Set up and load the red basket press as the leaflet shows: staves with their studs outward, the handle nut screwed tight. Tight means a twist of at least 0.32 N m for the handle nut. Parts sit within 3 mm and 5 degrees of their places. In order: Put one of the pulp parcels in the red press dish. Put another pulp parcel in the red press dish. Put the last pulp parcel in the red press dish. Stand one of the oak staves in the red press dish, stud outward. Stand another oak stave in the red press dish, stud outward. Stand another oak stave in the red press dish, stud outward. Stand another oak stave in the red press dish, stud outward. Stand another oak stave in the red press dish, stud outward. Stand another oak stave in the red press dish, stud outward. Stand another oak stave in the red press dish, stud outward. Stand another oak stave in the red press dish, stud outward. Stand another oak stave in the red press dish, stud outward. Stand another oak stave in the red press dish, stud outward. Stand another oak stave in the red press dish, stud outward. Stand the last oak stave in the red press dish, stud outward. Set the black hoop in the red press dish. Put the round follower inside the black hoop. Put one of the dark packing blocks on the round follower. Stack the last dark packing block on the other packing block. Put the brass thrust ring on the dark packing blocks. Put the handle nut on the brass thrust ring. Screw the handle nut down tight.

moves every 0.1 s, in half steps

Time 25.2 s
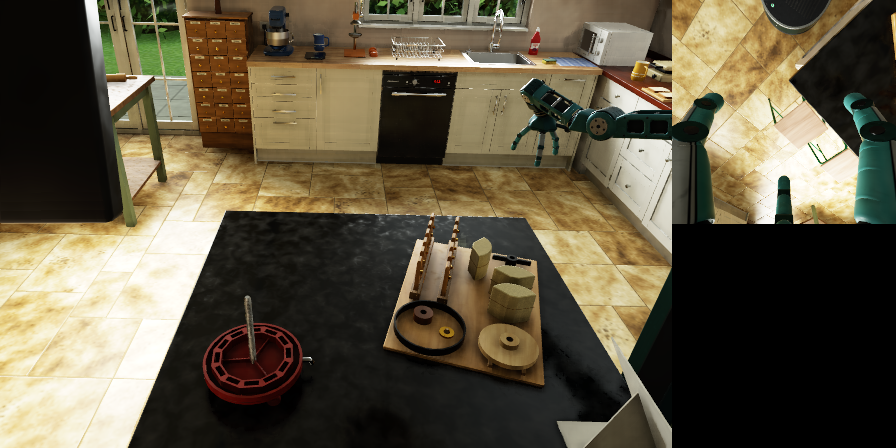C532 R680677658500600500404500473147t500416653i573542653m427542653e702628601

hold
R478504485500492503500t500506500i495497500m505497500
R445510464503480506500t500512500i490494500m510494500
R422516439504470510500t500511500i490494500m510494500
R414524419504464510500t500509500i491495500m509495500
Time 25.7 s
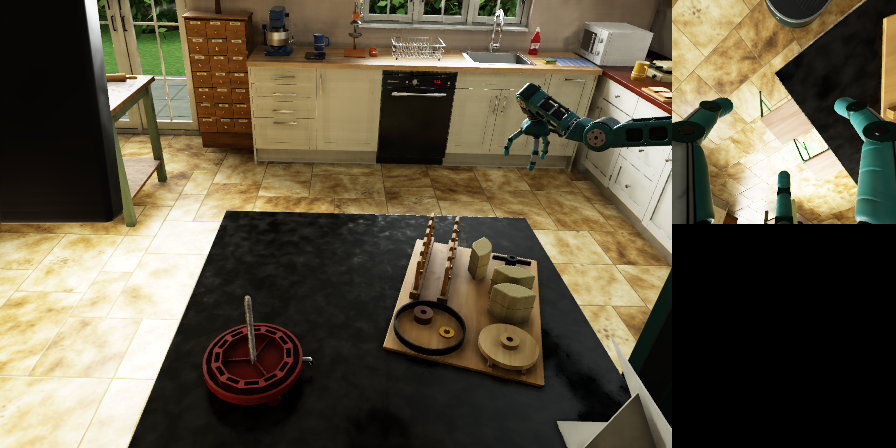C532 R669680650495600501409496458127t500428653i562536653m438536653e699634595

R415528407503462509500t500506500i491495500m509495500
R421530401503462506500t500505500i491495500m509495500
R430530398506460506500t500505500i491495500m509495500
R437530394507458507500t500507500i491495500m509495500
R444528390507458507500t500508500i491495500m509495500
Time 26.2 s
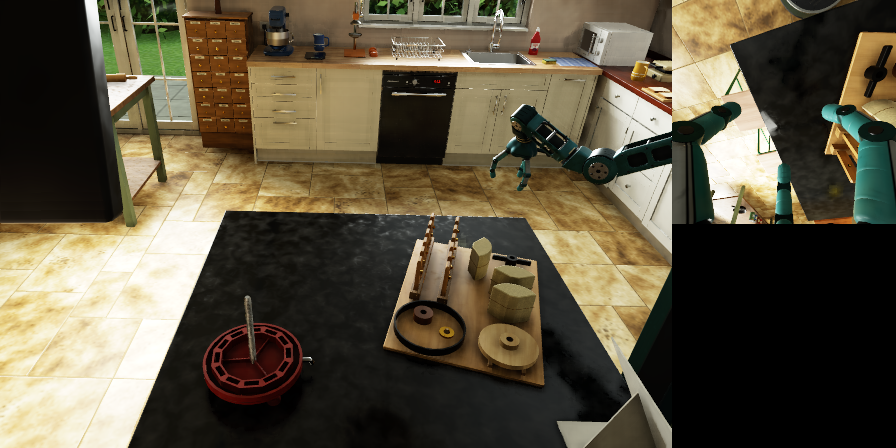C532 R649688623488599503431494428101t500437653i549528653m451528653e695651576

R447526384510456507500t500508500i490494500m510494500
R454524380514454509500t500508500i490494500m510494500
R463522378518452510500t500508500i490494500m510494500
R473518376521452510500t500508500i489494500m511494500
R481512374524450513500t500509500i495497500m505497500
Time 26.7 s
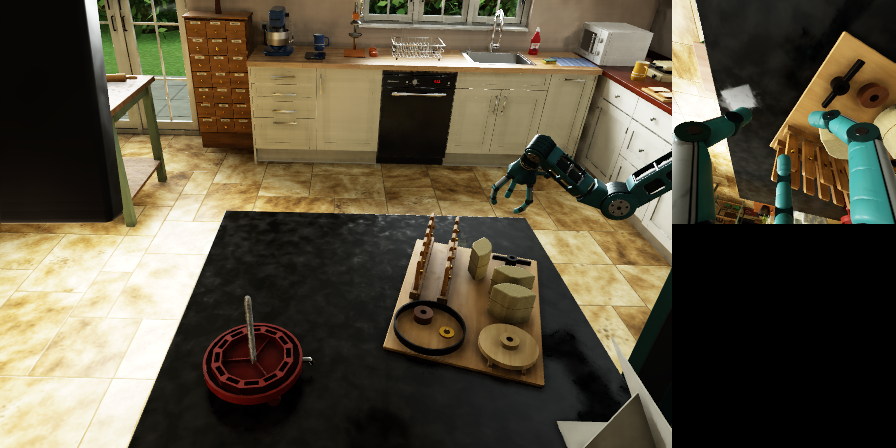C532 R638693591477597512468504405069t500450653i534520653m466520653e700667553

R490504371527450516500t500512500i495497500m505497500
R498498371529448519500t500512500
R507492371534444520500t500504499i492496498m508496498
R515488374536442520500t500512496i481489493m519489493
R522492373539440521500t500504499i497498499m503498499
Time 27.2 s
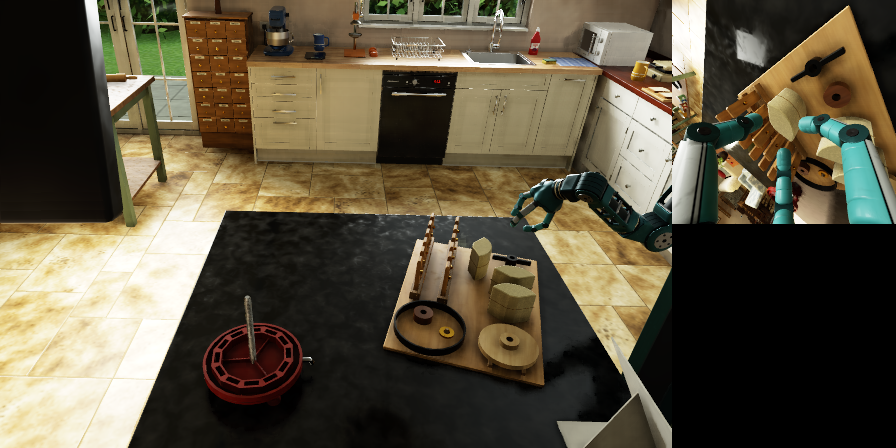C532 R638691558452585523513533406038t500466651i521512649m479512649e721681534

R525500373542436518500t500511498i493496498m507496498
R525518379544434514500t500497502i510506503m490506503
R525538384542434506500
R524564396540438498500
R524584410534442492500
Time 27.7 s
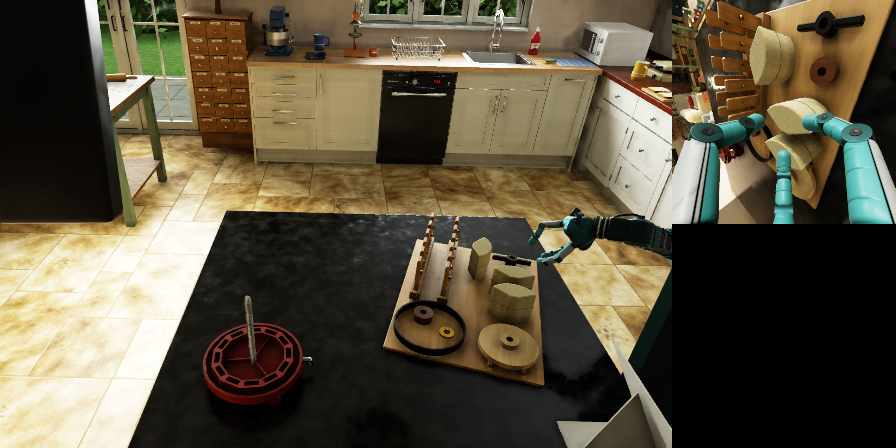C532 R645699527435573520555564446052t500465652i529517652m471517652e747686534

R525600423530448488500
R528606434527454485500
R525596451523464486500
R520574469514474489500
R512548483507484493500
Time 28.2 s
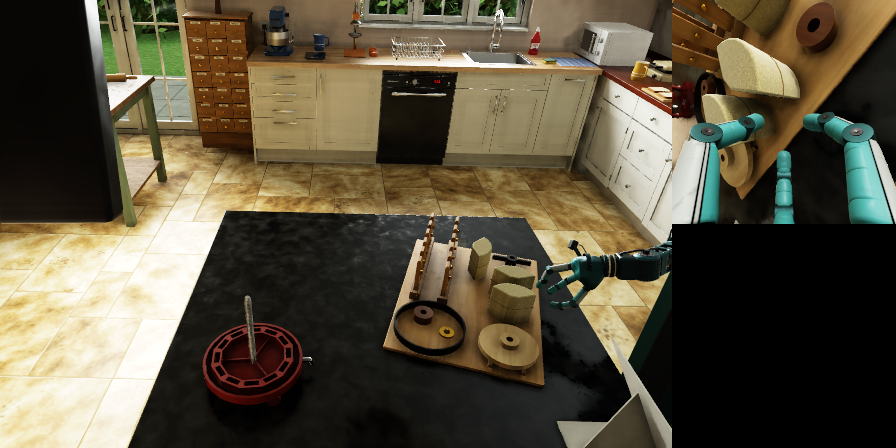C532 R651722514437577514574564481053t500465652i530517652m470517652e755686538

R504528493503492494500
R501514499
R500506500
hold
hold
hold
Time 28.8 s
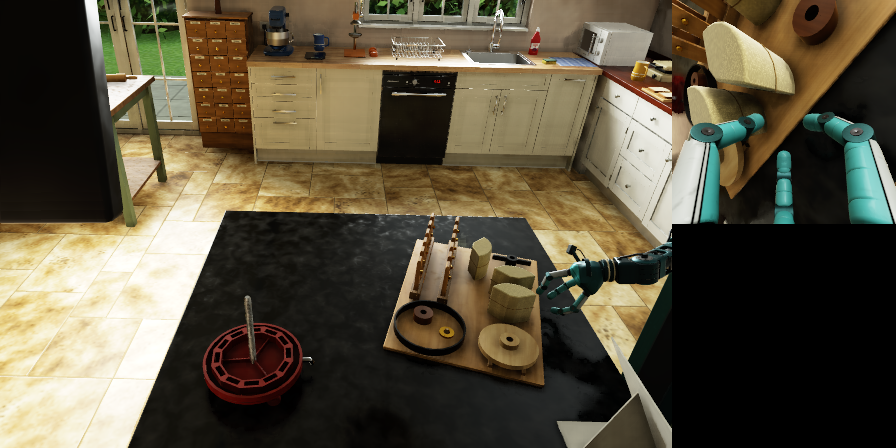C532 R652725513438578513576563483053t500465652i530517652m470517652e756686538

R503514503
R506530506
R506540506
R501536504
R500528500
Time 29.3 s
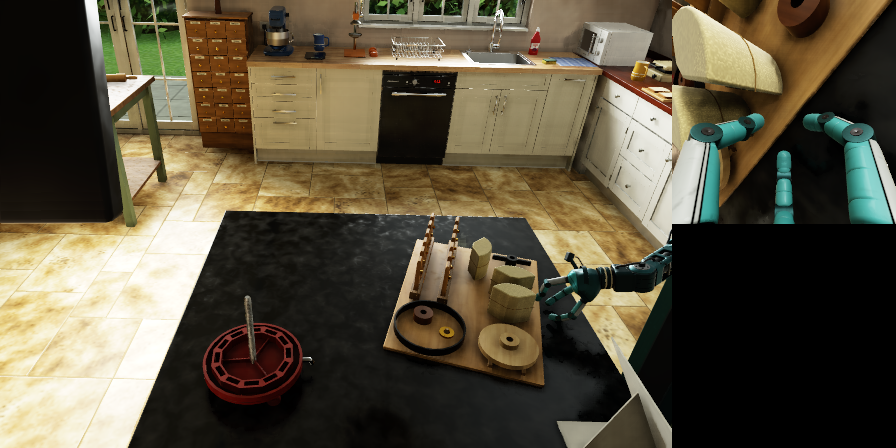C532 R652732514438578513576563483053t500465652i530517652m470517652e756686539

R499518499
R496510501
R491502503
R483500505
R472502508
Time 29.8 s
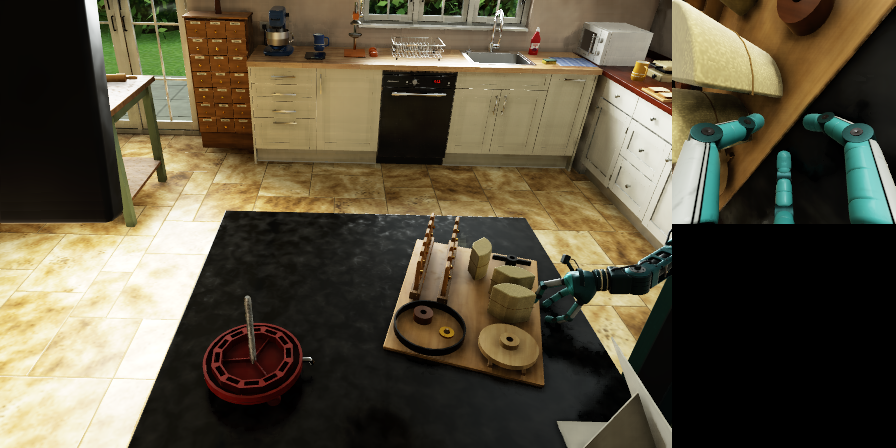C532 R650734515438578513576563483053t500465652i530517652m470517652e754686537

R470502507
R473500507
R463500508501498501500i500500502m499501501
R450500512
R435502519
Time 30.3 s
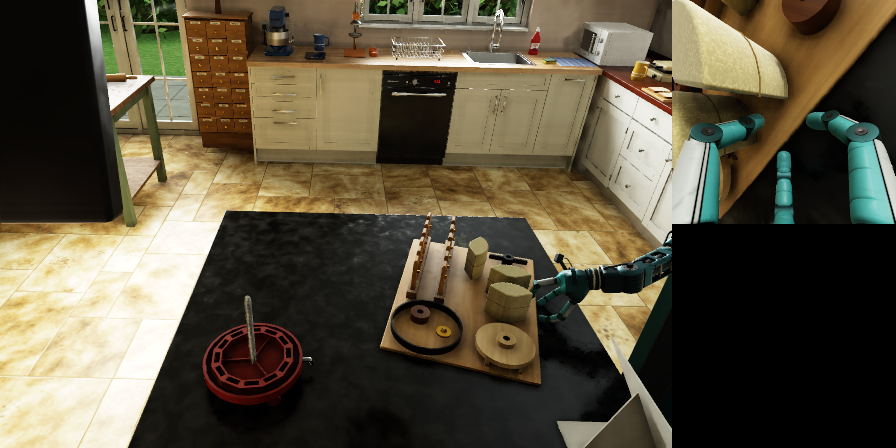C532 R645734516440579514577562483056t500465652i534520652m469518653e750686535

R423502518i497498502
R418502518i496497502
R418504516i494497502
R416504514i493496502
R415504515i492495502
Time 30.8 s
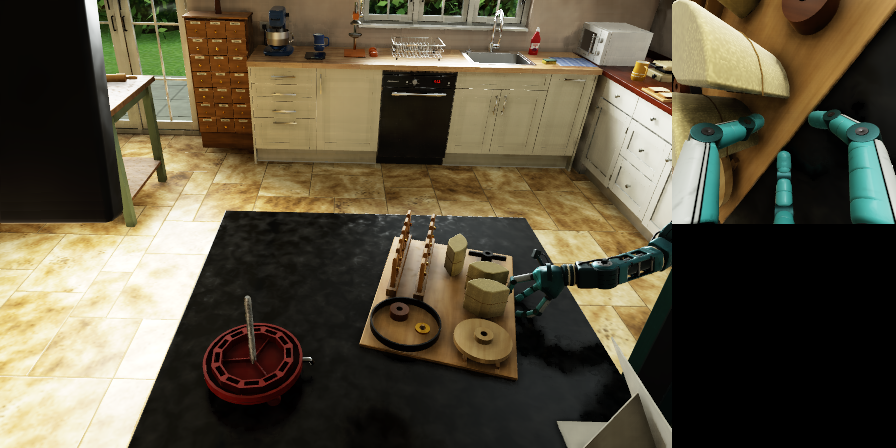C532 R629733519440579515577562482058t500465652i536521653m469518653e738685531

R413506517i490495501
R413506517i489494501
R415506515i489494500
R415506515i489493500
R415504515i489493500
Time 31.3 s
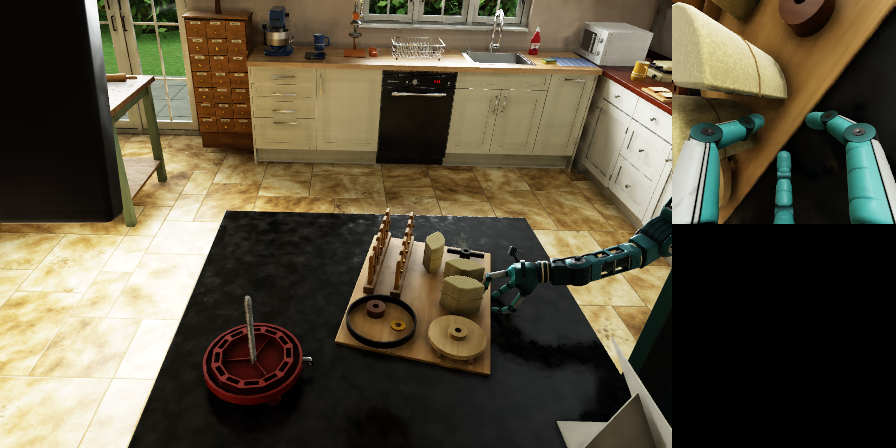C532 R613734523440579515577562483056t500465652i533519653m469518653e722681528

R415504515i489494500
R416504517i489494500
R419502517i489494499
R432502513
R452502508
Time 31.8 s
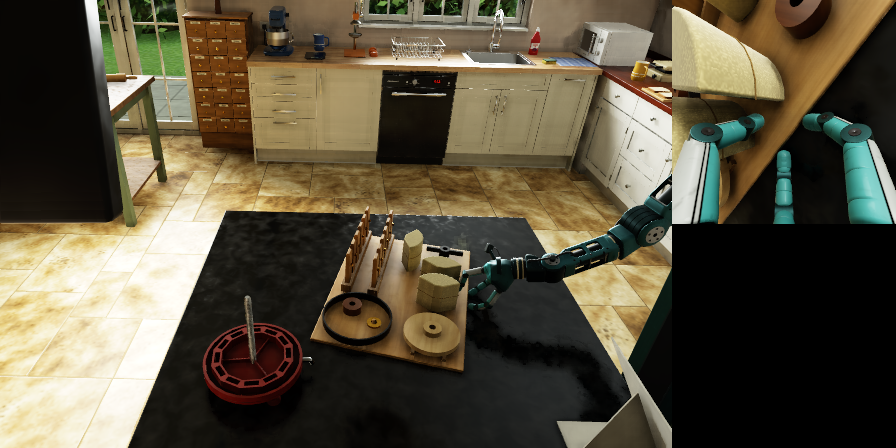C532 R598734526440579515577562483052t500465652i530517653m471517652e704672526

R477502502
R497500500
R501498499i493496499m498501500
R501492496
R501478496i495497499m497501501
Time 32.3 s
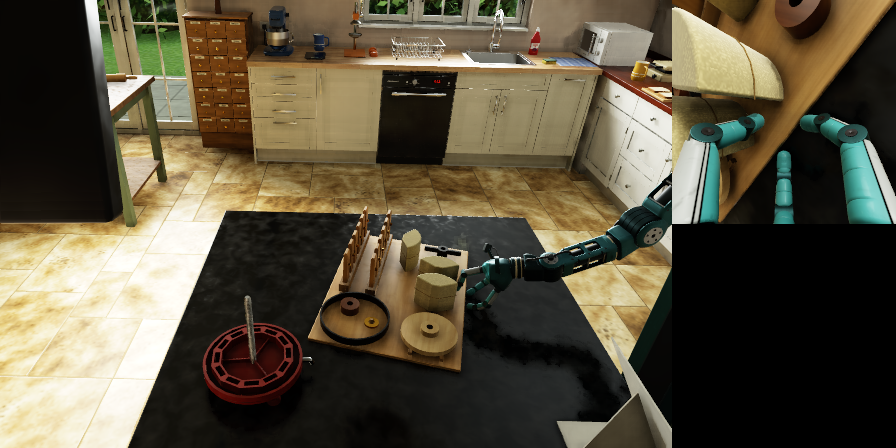C532 R598733526439578513577562483050t500465652i526515653m469518652e706673527

R500464497i497498499m499501501
R500460500i501501499
R503466500i506503500m501499500
R501478501i506504500
R500490500
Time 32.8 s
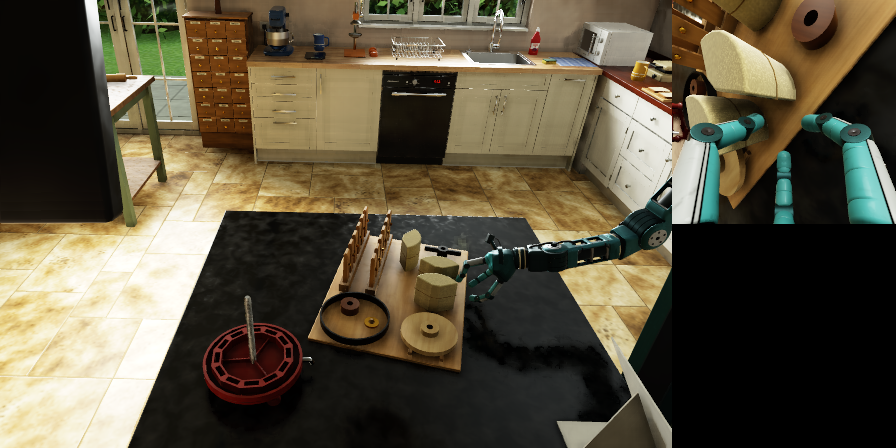C532 R598725526439578513576563484053t500465652i529517652m469518653e710675528

hold
hold
R500500500
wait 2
R523482495496502496500
R547462488490502493500
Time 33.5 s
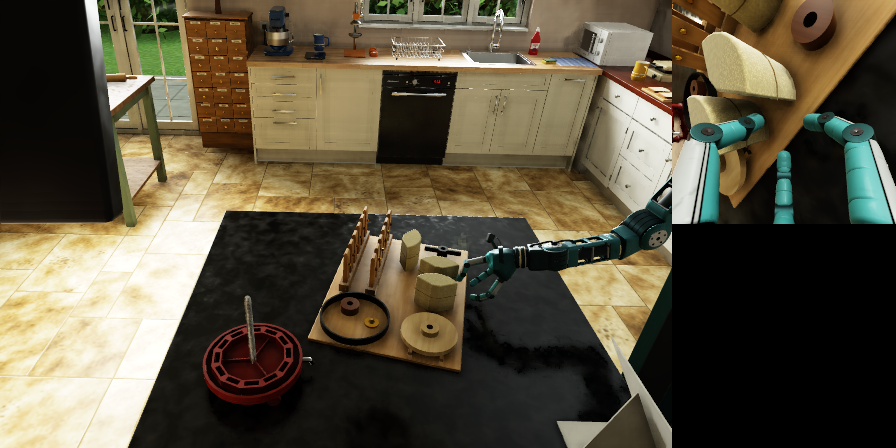C532 R599724526439579513577562482054t500465652i530517652m469518653e712676528

R563452481486502491500
R574442479483502488500
R584436475480502486500
R588432473482502484500
R588432473482504484500
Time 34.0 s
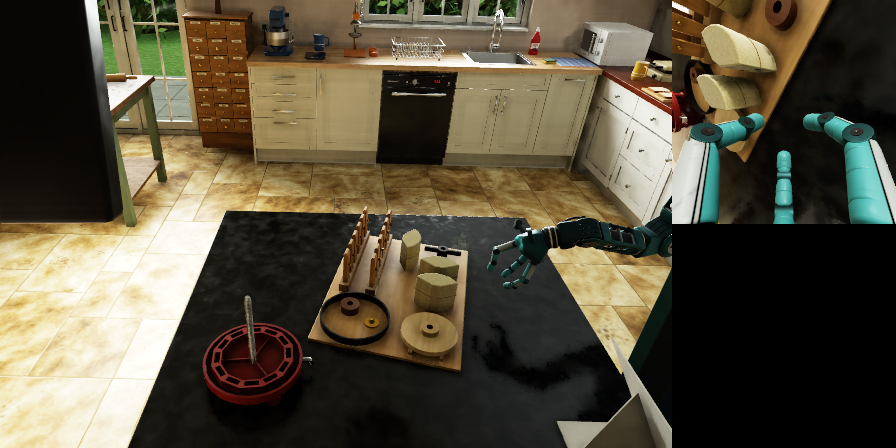C532 R620708520448585501582550472054t500465652i530517652m469518653e727683530

R588432473481504483500
R587432475479504484500
R587432475479504484500
R588432476479504484500
R588432476481504483500
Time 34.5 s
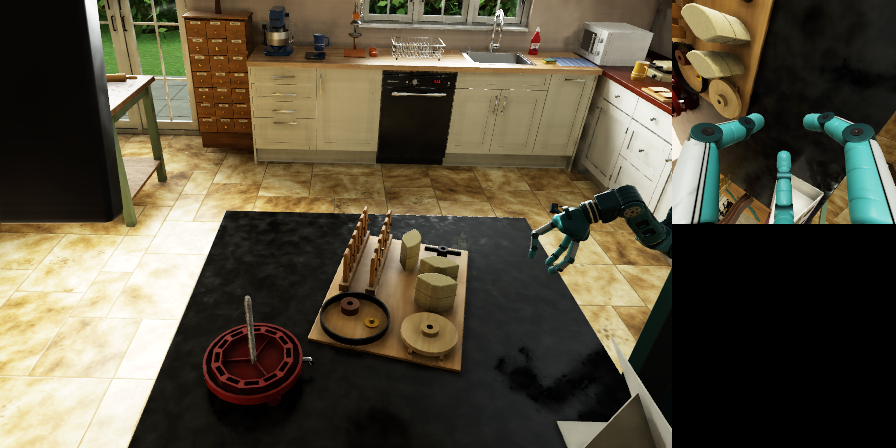C532 R643691513459590486586534462054t500465652i530517652m469518653e732684530

R578440477482502484500
R544464485489502488500
R513488496
hold
hold
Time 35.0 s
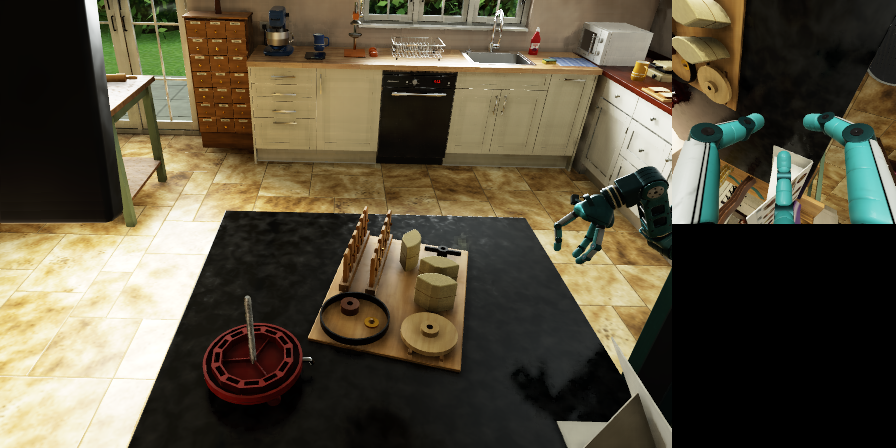C532 R654682509466592479588524459054t500465652i530517652m469518653e730684528

hold
hold
B500500498
B500500494
B500500487
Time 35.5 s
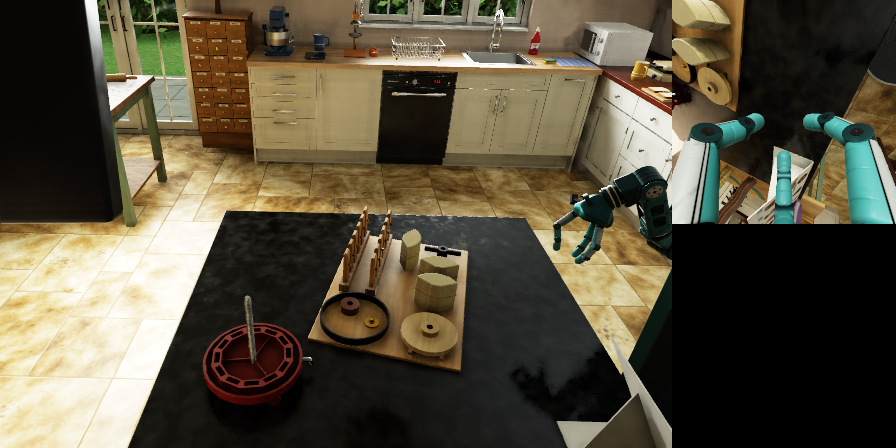C532 R654683510466592480588524458054t500465652i530517652m469518653e730684528

B500500480
B500500474
B500500468
B500500463
B500500457
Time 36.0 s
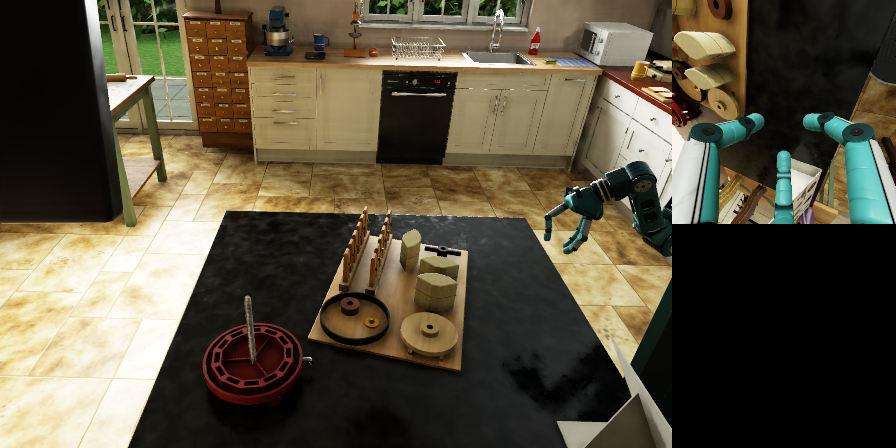C532 R651683522464592483583524450054t500465652i530517652m469518653e729684533

B500500451
R500500503 B500500447
B500500442
B500500437
B500500432
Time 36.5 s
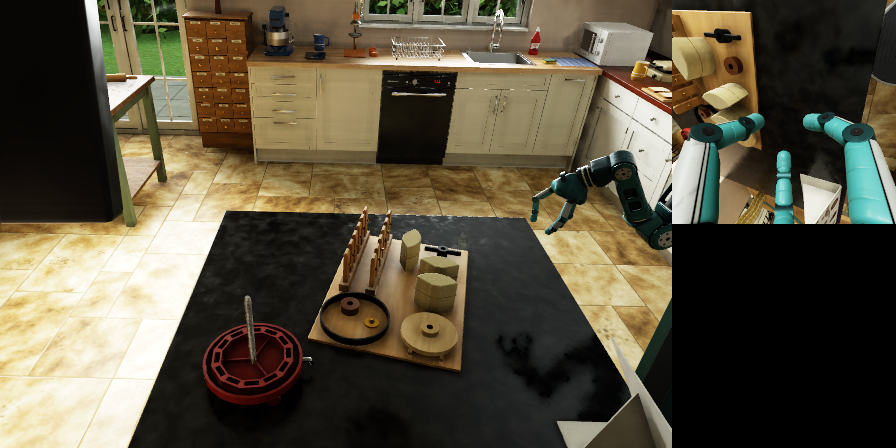C532 R650683546461592491571524434054t500465652i530517652m469518653e728684541

B500500429
B500500425
B500500422
B500500419
B500500418
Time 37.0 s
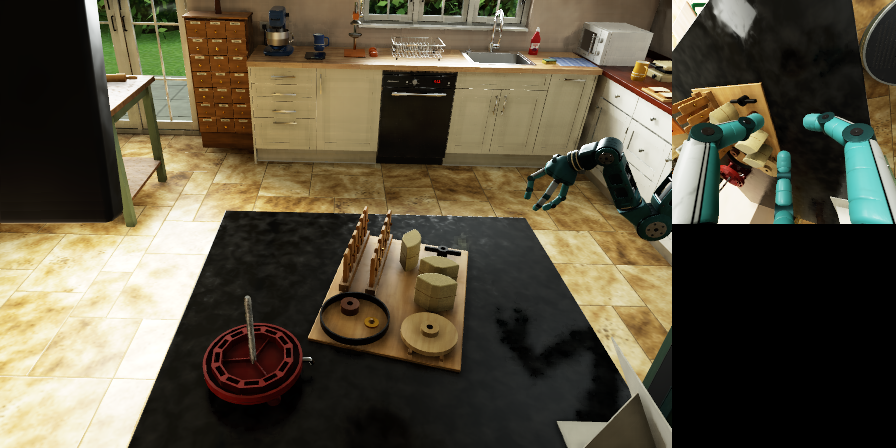C532 R656683579460592502551524417054t500465652i530517652m469518653e730684553

B500500416
B500500413
B500500412
R501500501 B500500412
B500500412
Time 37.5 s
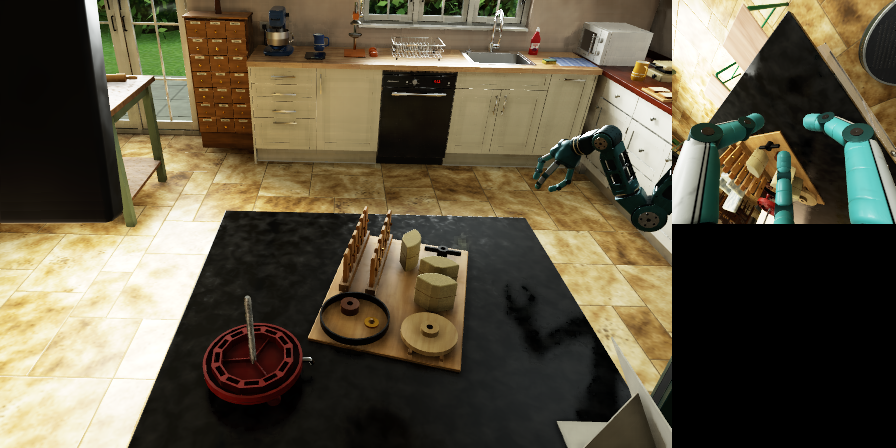C532 R673683613463592514522524405054t500465652i530517652m469518653e736684565

B500500411
B500500412
B500500413
B500500415
B500500418
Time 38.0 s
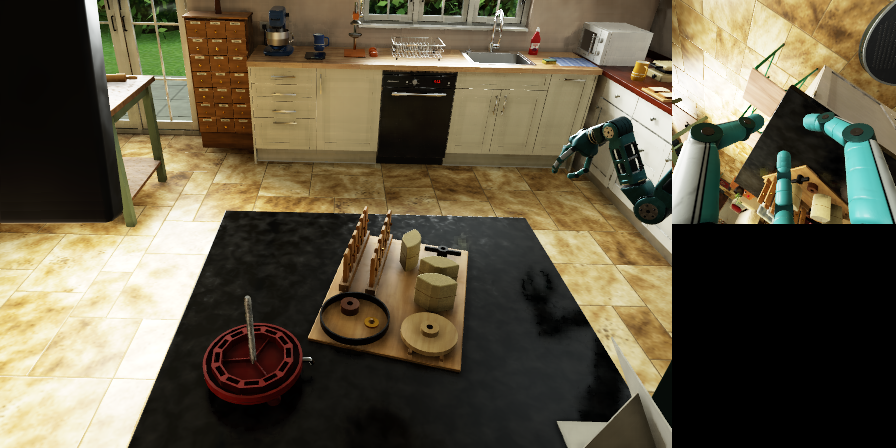C532 R701683640469592525491523403054t500465652i530517652m469518653e745684574

B500500420
B500500422
B500500426
R499500499 B500500430
B500500434
